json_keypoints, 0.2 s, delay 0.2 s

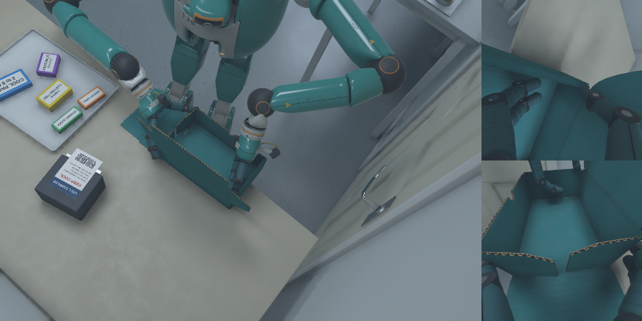R 448 62 883, 29 82 -50, 94 -33 1, 126, tips 0 -93 134, 12 92 135, -12 91 135. L 535 256 917, 60 6 -80, 79 11 60, 53, tips 0 33 145, 12 -37 147, -12 -37 146. Base. Camera 992 248 1963, -45 0 -89, -34 93 17
{"right": {"points": [413.4, -35.5, 943.2, 379.2, 86.6, 882.8, 517.0, 38.3, 883.7], "thumb": [0.0, -93.1, 134.0], "index": [11.5, 91.7, 135.0], "middle": [-11.5, 91.3, 134.8]}, "left": {"points": [463.4, 248.1, 1013.4, 563.9, 259.7, 939.3, 506.1, 251.7, 895.5], "thumb": [0.0, 33.2, 145.3], "index": [11.5, -37.0, 146.5], "middle": [-11.5, -36.6, 146.1]}, "base": [0.0, 0.0, 0.000]}

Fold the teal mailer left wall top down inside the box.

{"right": {"points": [413.2, -35.4, 942.0, 379.2, 86.7, 881.6, 516.7, 38.3, 882.2], "thumb": [0.0, -89.6, 136.0], "index": [11.5, 91.1, 135.4], "middle": [-11.5, 88.2, 137.5]}, "left": {"points": [462.8, 252.2, 1011.1, 565.3, 261.4, 938.1, 502.8, 254.8, 891.5], "thumb": [0.0, 38.0, 145.3], "index": [11.5, -37.4, 146.6], "middle": [-11.5, -36.1, 146.1]}}
